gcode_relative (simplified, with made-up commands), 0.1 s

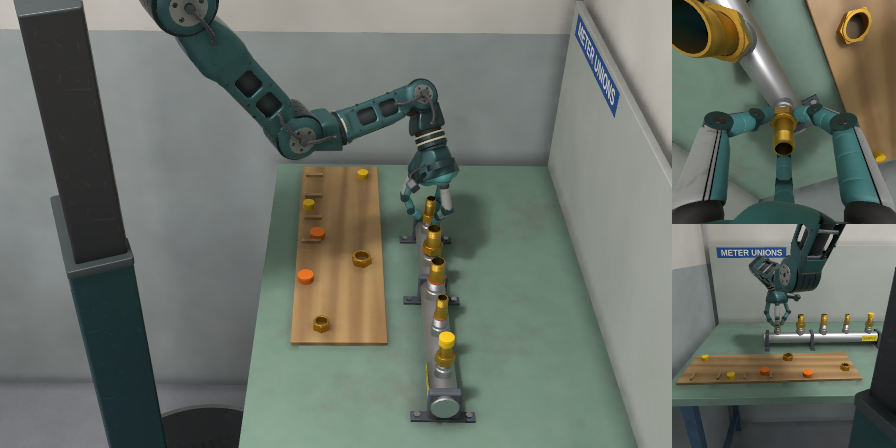R 537 -29 927, 0 0 -100, -13 99 1, 26, tips 0 -22 151, 19 11 152, -18 10 151. Base. Camera -158 -1288 1960, 29 75 -60, 93 -36 0

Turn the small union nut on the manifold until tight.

G91 G1 X-0.1 Y0.1 Z-0.4 A-0.1 B0.0 C10.2 S28.3
M100 (thumb) 0.0 -1.4 0.3
M100 (index) 1.8 0.7 0.6
M100 (middle) -2.0 1.0 0.5
